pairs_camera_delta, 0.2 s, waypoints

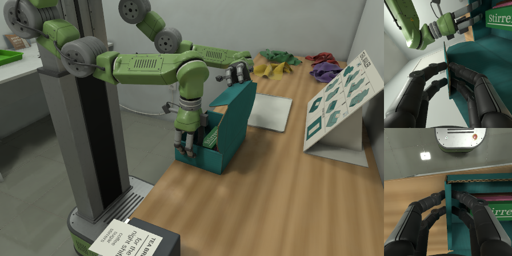R -7 69 796, -2 86 51, 47 -44 76, 3, tips 19 -8 146, 18 11 146, -18 11 146, -18 -8 146. L 142 -138 842, -23 49 -84, 38 84 39, 1, tips 19 8 146, 18 -9 147, -18 -7 147, -18 10 147. Base. Camera 1317, 2 -86 -51

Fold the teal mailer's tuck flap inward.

R: position x=-1 y=+1 z=+0 rotation rx=-0.1 ry=+0.0 rz=+0.1 grip=-3 thumb thumb_x=+0 thumb_y=+28 thumb_z=-17 index index_x=+0 index_y=-39 index_z=-28 middle middle_x=+0 middle_y=-40 middle_z=-28 ring ring_x=+0 ring_y=+39 ring_z=-29 | L: position x=+5 y=-16 z=+9 rotation rx=+3.1 ry=-6.9 rz=+11.8 grip=+2 thumb thumb_x=+0 thumb_y=+2 thumb_z=+0 index index_x=+0 index_y=-1 index_z=-1 middle middle_x=+0 middle_y=-1 middle_z=-1 ring ring_x=+0 ring_y=+1 ring_z=-1 | base forward=+0 left=+0 turn_left=+0.0
